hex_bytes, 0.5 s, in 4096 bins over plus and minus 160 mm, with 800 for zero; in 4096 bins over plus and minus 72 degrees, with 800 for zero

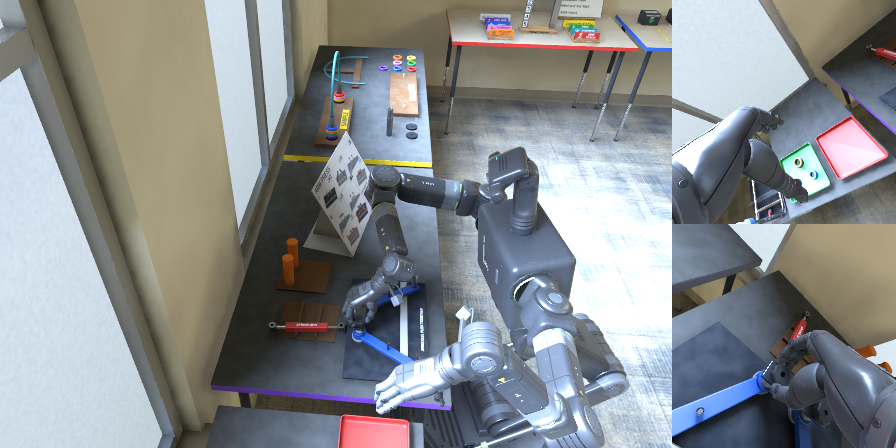R 74 1223 1045, 0 100 0, -100 0 -7, 25, tips 15 26 124, 25 66 125, 5 66 125, -10 41 58, -21 40 53. L 151 942 601, 0 100 0, 99 0 -10, 96, tips 15 12 123, 21 -106 124, 4 -106 125, -13 -107 122, -28 -104 102. Base. Camera 1313, 0 63 77, 100 0 0

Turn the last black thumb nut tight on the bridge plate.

8028047F77F9801E17E4F80080080080080080080180C8097F580D7EE7FC80C7F4800800800800800800000800800800800800800800800800800800800800800800800800800
